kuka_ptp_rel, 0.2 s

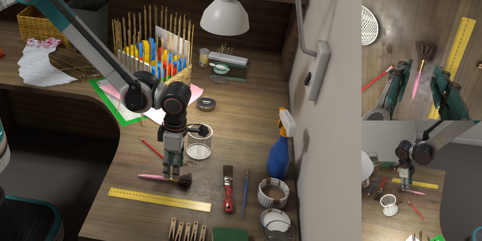R joints 3 62 136 0 90 -3, 766 -41 819, 0 0 -100, -1 -100 0, 46. Torso joints 147. Camera 905 -893 1661, -11 78 -61, 98 17 4

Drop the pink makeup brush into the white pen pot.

PTP_REL {A1 0.03, A2 0.49, A3 0.33, A4 0.00, A5 0.01, A6 -0.02}
